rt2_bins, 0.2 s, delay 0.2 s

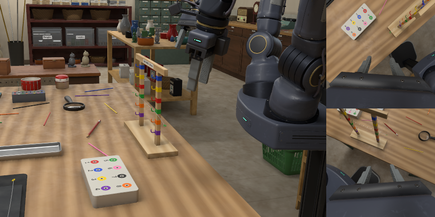R 370 -130 262, 36 36 -86, 71 -71 0, 54. L 384 415 251, 14 -18 -97, -51 -85 9, 54. Base. Camera 494 1272 434, -4 -96 -28, -100 3 3

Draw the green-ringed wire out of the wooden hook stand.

0 147 131 116 135 124 157 162 136 119 118 123 122 110 162 128 128 128
